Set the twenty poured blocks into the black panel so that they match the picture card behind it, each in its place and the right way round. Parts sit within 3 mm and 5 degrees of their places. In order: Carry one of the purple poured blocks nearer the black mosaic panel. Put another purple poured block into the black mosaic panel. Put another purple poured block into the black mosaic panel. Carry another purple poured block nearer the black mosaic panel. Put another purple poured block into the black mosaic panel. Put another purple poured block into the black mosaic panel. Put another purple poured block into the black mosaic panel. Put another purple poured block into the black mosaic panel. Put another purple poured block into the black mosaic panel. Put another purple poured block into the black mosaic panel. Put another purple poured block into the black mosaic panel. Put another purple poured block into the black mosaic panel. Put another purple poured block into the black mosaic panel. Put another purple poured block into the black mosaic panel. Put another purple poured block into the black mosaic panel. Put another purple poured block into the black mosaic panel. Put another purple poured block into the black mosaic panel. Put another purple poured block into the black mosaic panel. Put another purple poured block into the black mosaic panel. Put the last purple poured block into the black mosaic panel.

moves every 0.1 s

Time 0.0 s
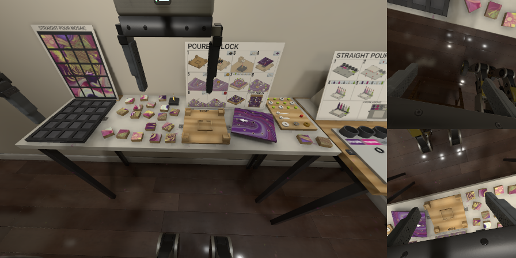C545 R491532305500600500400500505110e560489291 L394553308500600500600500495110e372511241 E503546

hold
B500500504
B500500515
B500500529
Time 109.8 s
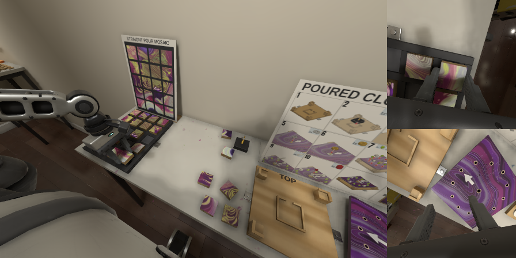C543 R599580253500600500595500532058e620533185 L437601318516598493456500410041e378521276 E525544

L500508500
L500509501
L500507501
L500506500
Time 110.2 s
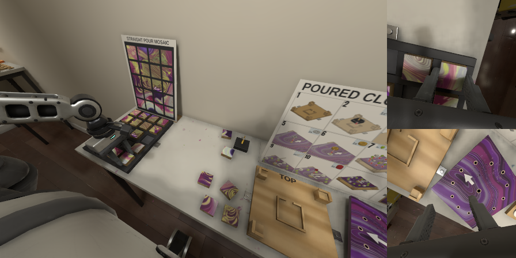C543 R599580253500600500595500532058e620533185 L437605318516598492456500410041e379522278 E525544

L500505500
hold
L500501500
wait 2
L500501500500500500510
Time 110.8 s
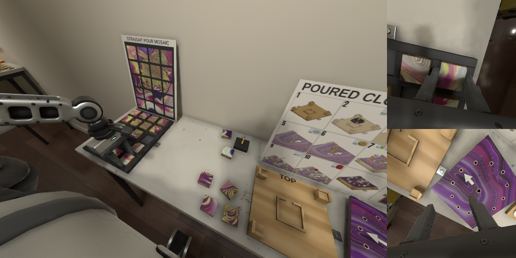C543 R599580253500600500595500532058e620533185 L437606318516598493456500410041e379522278 E525544

L500501500500500500508
hold
hold
L500493500
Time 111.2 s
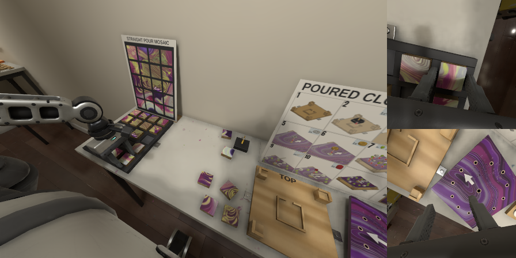C543 R599580253500600500595500532058e620533185 L437606318516598492456500410049e379522278 E525544

L501480501500499500500
L516476501500492501500
L542486501501480502500
L557496500501471503500
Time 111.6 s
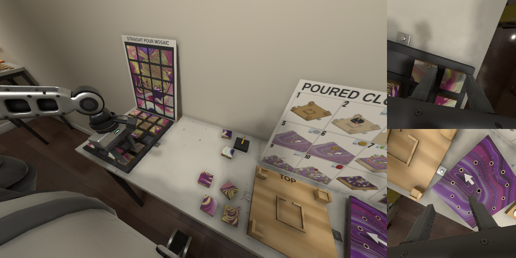C543 R599580253500600500595500532058e620533185 L445599318515599495469500405049e380525282 E525544

L558499497500466503500
L554499495500464504509
L553500493500462504500
L553500490499460504500
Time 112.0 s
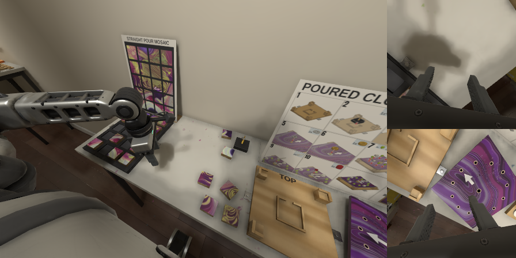C543 R599580253500600500595500532058e620533185 L469598316510600502521500402058e393543303 E525544

L554499486498459503500e562537547
L556499482498459503500
L557499478498460503500e576523535
L557499474497462502500e574504529
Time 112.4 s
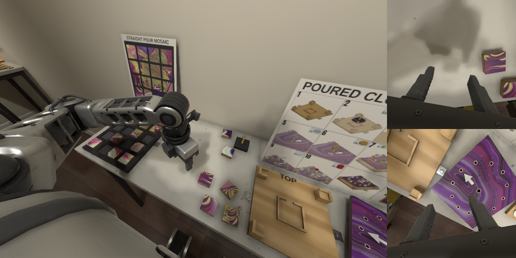C543 R599580253500600500595500532058e620532185 L493597308503600503572500431058e422556321 E525544

L550500475497469502500e565496520
L535502481498479501500e545493511
L520504488498489500500e524494505
L508502495499496499500e508496502
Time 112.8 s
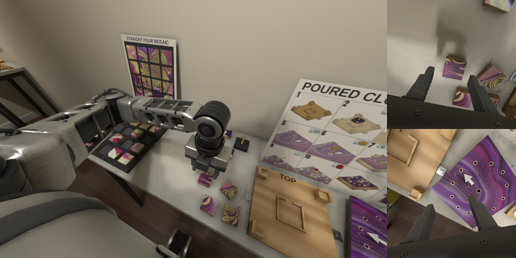C543 R599580253500600500595500532058e620533185 L509598300499600500591501459058e443554327 E525544

L502500498
hold
L500500500
L500506500
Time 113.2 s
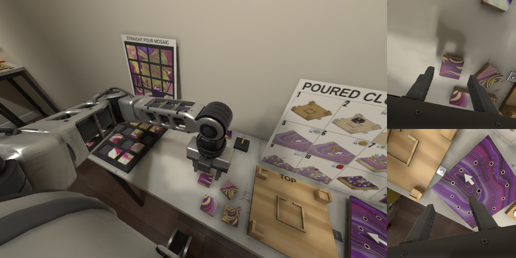C543 R599580253500600500595500532058e620533185 L509598300500600500591500459058e443554327 E525544

L500518500
L500524499
L500522499
L500515500
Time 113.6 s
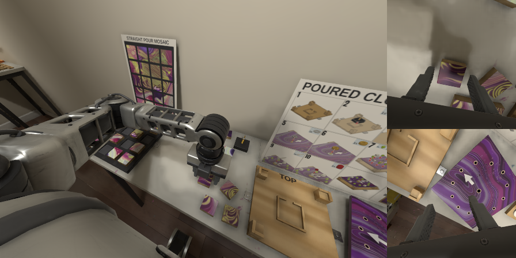C543 R599580253500600500595500532058e620533185 L509607299500600500591500459058e442558326 E525544

hold
L500501500500500500460
L500500500500500500460
L500500500500500500460
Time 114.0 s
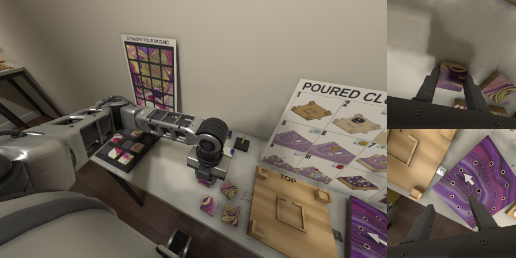C543 R599580253500600500595500532058e620533185 L509609300500600500591500459041e442559325 E525544

L500500500500500500490
L500494500500500500490
L500480500500500500490
L491472506500504500500
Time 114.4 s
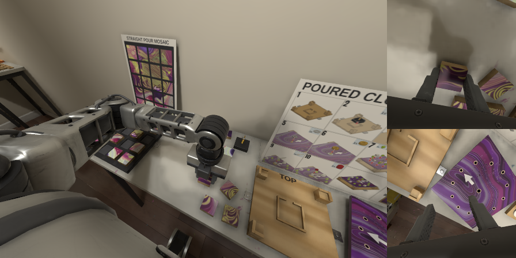C543 R599580253500600500595500532058e620533185 L509605300500600500591500459041e442557326 E525544

L472474518500511500500
L455482528500517500500
L446492533500522500500
L444498535500525501500
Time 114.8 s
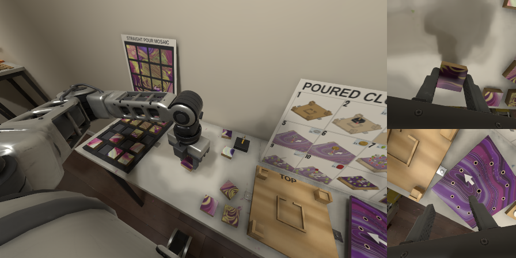C543 R599580253500600500595500532058e620533185 L493597310501600500579499439041e421549323 E525544

L443500536500527501500
L443500537500528501500
L443500537500530500500
L443500536500531500500
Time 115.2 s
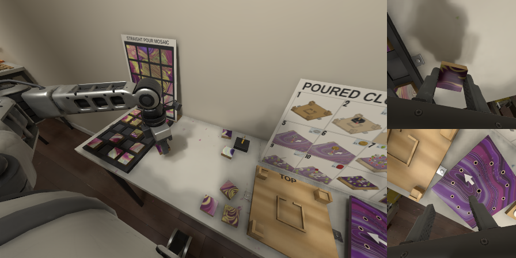C543 R599580253500600500595500532058e620533185 L468597326501600499548499412041e398541309 E525544

L442500536500531500500
L443500536500531501500
L443500536501531501500
L443500536501530500500
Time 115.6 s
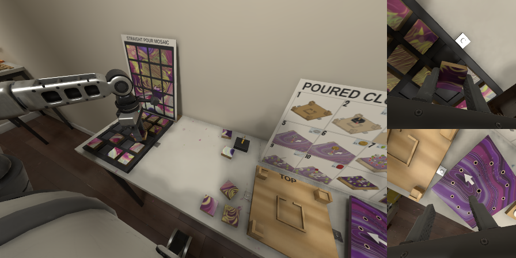C543 R599580253500600500595500532058e620533185 L443597342500600499504499400041e387535297 E525544

L443500536501528500500
L444501536500526500500
L446502535500523501500
L455506529501518501500
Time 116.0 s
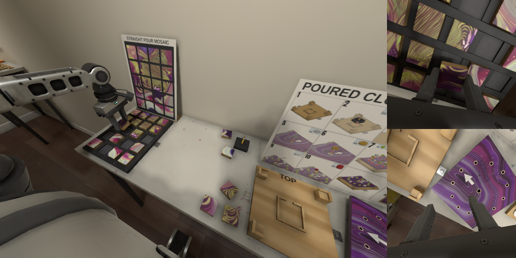C543 R599580253500600500595500532058e620533185 L421597356501600499471499404041e385534294 E525544

L471513519501512501500
L485514510500507501500
L495509504
hold
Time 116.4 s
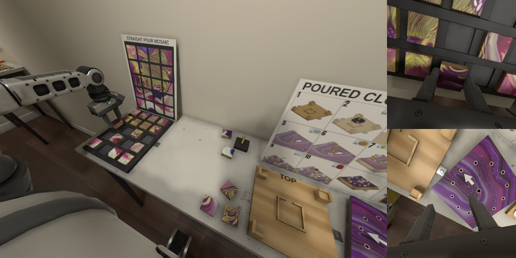C543 R599580253500600500595500532058e620533185 L410602363500600499456499410041e386535296 E525544

hold
hold
L502504500
L502508500
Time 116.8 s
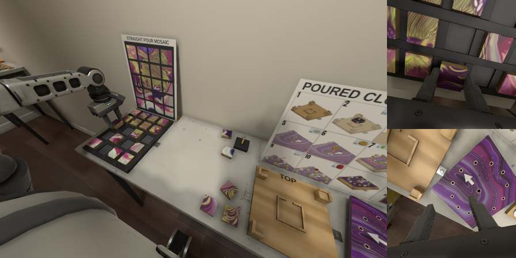C543 R599580253500600500595500532058e620533185 L410602363500600500456500410041e386536296 E525544

L501508500
L500506500
L500506500
L500506500
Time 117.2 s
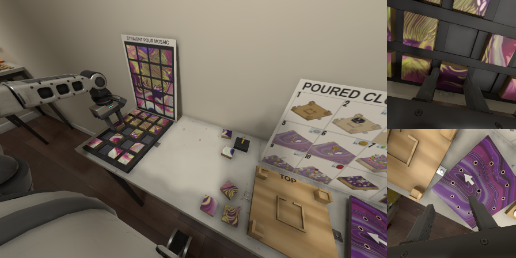C543 R599580253500600500595500532058e620533185 L410605363500600500456500410041e387536297 E525544

hold
hold
hold
L501501500500500499510
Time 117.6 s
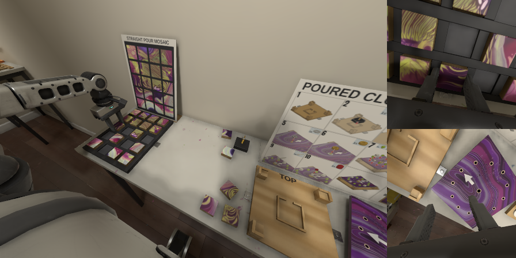C543 R599580253500600500595500532058e620533185 L410606363500600500456500410041e387536297 E525544

L501501500500500499508
L500501500500500500500
hold
L500493499
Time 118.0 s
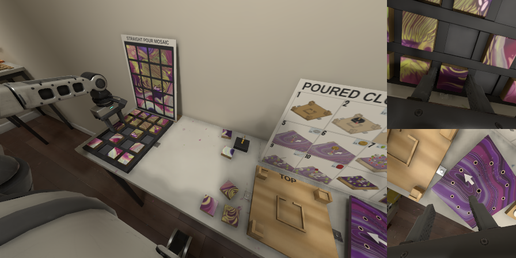C543 R599580253500600500595500532058e620533185 L411606363500600500456500410049e387536297 E525544

L501479499
L513475492500505500500
L536485479500513500500
L552495469500520500500
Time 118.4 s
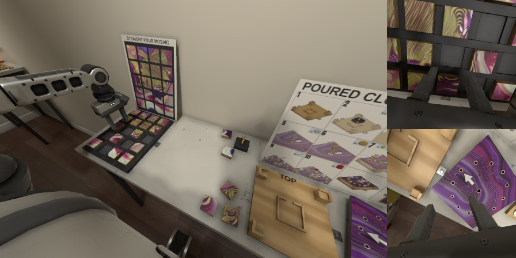C543 R599580253500600500595500532058e620533185 L421598357500600500445500416049e386534295 E525544

L558499465500524500500
L559500464500527500509
L559500464499529500500e508505514
L559500464499531500500e513506520
